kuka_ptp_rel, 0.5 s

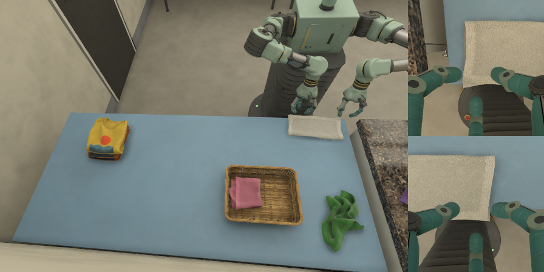R joints 115 25 -114 124 -116 83 16, 441 -92 910, 24 -2 -97, -54 -84 -12, 45, tips 0 -31 147, 26 15 147, -26 16 147. L joints 104 34 -100 124 -126 96 0, 453 119 910, 25 -2 -97, 46 -88 14, 42, tips 0 29 147, 25 -14 147, -25 -15 147. Torso joints 280. Base. Camera 1139 -461 1835, -49 -10 -87, -8 99 -7

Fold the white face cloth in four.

R: PTP_REL {A1 -0.47, A2 1.92, A3 0.62, A4 2.14, A5 -1.95, A6 1.00, A7 9.97}
R: GRIP(49.4)
L: PTP_REL {A1 0.23, A2 -3.50, A3 0.06, A4 -5.59, A5 3.59, A6 -0.30, A7 -6.34}
L: GRIP(44.4)
